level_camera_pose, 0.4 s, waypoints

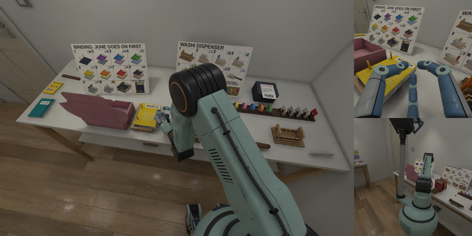R -77 623 457, -41 13 91, 85 41 33, 25, tips 0 -19 147, 17 9 147, -20 12 147. Base. Head 0 56. Camera 726, 0 83 56, 100 0 0
R481656364459513591585541533025t500500500i500500500m500500500 B500500500 E500500

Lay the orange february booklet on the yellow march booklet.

R479636368441503581578530556024m503499500
